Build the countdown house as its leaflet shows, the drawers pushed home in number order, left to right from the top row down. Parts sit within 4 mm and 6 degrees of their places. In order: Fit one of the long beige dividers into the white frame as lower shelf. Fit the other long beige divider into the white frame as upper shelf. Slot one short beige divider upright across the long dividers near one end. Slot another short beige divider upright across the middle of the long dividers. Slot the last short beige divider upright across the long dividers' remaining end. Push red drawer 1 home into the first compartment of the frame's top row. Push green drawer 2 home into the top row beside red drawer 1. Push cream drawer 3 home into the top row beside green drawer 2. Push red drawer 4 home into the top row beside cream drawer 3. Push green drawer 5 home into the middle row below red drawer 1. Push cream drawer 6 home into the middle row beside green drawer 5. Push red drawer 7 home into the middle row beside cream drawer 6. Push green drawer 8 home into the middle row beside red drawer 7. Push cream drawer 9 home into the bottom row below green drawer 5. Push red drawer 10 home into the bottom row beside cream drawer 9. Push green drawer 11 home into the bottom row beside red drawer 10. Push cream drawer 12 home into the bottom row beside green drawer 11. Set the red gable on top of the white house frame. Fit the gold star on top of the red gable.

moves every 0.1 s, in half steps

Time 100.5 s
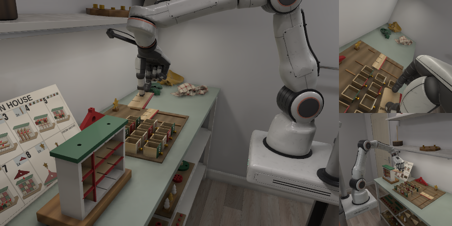C522 R482574486493600503531499595015t521541676i522590678m510564589r485560580l469559572e582487458

R472462399498494500500
R470468397
R470478397498496500500
R470484395498494500500
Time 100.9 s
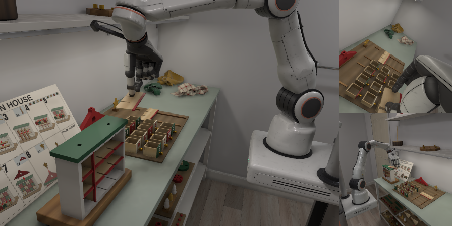C522 R475568464493600503528499596015t521541676i522590678m510564589r485560580l469559572e576490451

R470490395498494500500
R468494393498494502500
R468498395498494502500
R472502403
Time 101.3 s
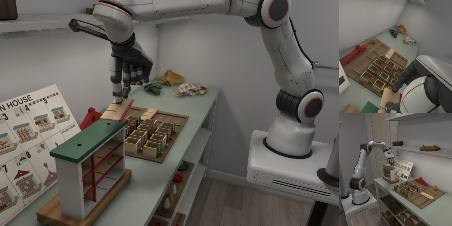C522 R468567441492600503525499597015t521541676i522590678m510564589r485560580l469559572e568497442

R479514423498496502500
R484526441498494502500
R491530466
R498528488
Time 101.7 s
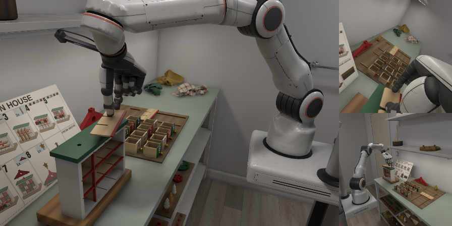C522 R464573430492600503522499597015t521541676i522590678m510564589r485560580l469559572e562503436

R502518498
R502510500
R502502502
hold
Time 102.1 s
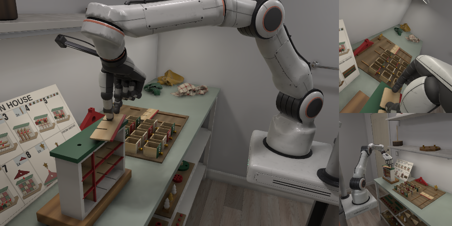C522 R464575430492600502522499598015t521541676i522590678m510564589r485560580l469559572e562504436

hold
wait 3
R504498504
hold
hold
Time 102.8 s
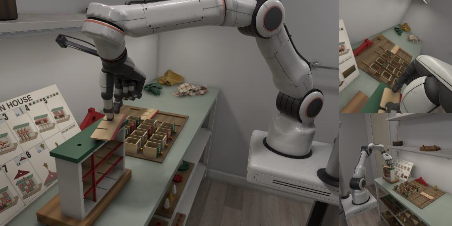C522 R464575430492600502522500598015t521541676i522590678m510564589r485560580l469559572e562503436

hold
R504500502498502498500
R506504502496502496500
R504506504496502494500
R504506504496502496500
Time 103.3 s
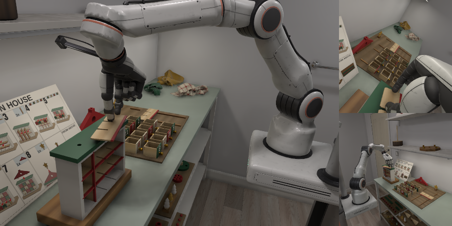C522 R465576430494600501523501597015t521541676i522590678m510564589r485560580l469559572e561504436

R504506502
R504502500
hold
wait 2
Rt501511498i501491498m500500501r500501501l500500501
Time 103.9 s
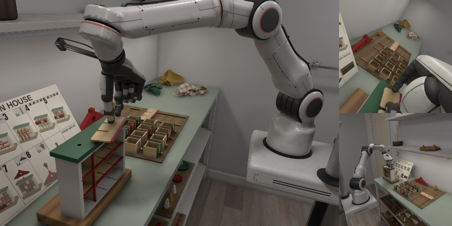C522 R465578430495600499524502597015t521541676i522590678m510564589r485560580l469559572e561504436

Rt500505499i500497499m499498506r500499505l500500504
R502496502t500498500i500504500m499498513r500497512l501497509
Rt500494500i500506500m499499509r500499508l501496510
Rt500493500i500506500m500500505r500499504
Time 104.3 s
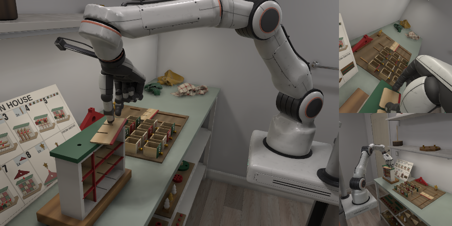C522 R465577430495600499524502597019t521538676i522596678m509562600r486558590l469556582e561504436

Rt500496500i499503500m500500503r500500503l501499504
Rm500500503r500499504
Rm500500503r500500503
R504494502m500500503r500500502
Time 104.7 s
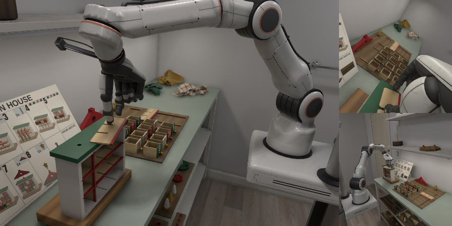C522 R465577430495600499524502597023t521535676i521598678m509561603r486557593l470555584e561504436

R504488502
R504482500502494498500
R504476500504482494500m500501501
R504474496508462488500
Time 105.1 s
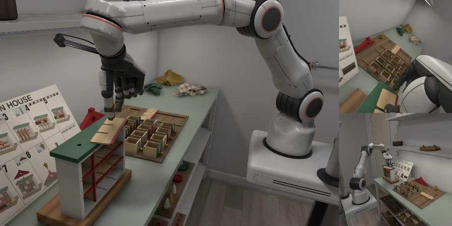C522 R465573430498600501514499599023t521535676i521598678m509561605r486557594l470555584e562504436

R506478494513438479500
R510484488521424473500
R515488483525420469500
R519492479527420469500
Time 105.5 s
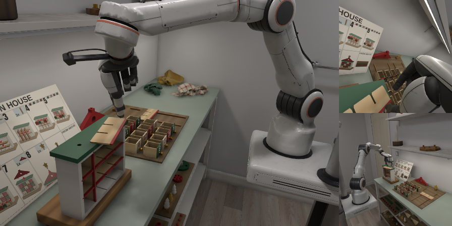C522 R468570428515597520457488589023t521535676i521598678m509562605r486557594l470555584e568499435

R521496479529422467500
R523500477531424465500
R525504475535424465500
R529506475537426464500
